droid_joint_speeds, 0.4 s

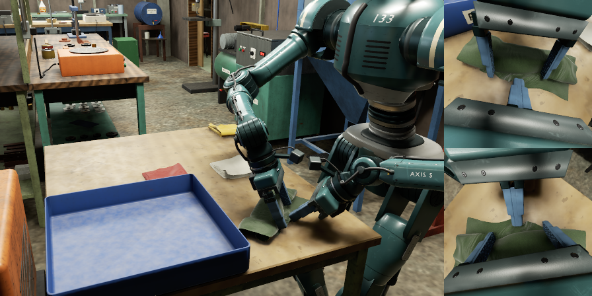R joints 57 8 -83 77 81 -78 -73, 371 76 21, -31 27 -91, 66 75 0, 100. L joints 30 57 -77 123 22 -35 29, 351 98 16, 43 -56 -71, -79 -62 1, 0. Torso joints 434. Base. Camera 891 757 518, -43 -83 -37, -89 45 2

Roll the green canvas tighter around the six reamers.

[0.00, 0.00, 0.00, 0.01, 0.00, 0.00, 0.00, 0.09, 0.06, 0.02, 0.02, 0.10, 0.07, -0.09, -0.01, 0.98, 0.001, 0.000, 0.000, 0.000]
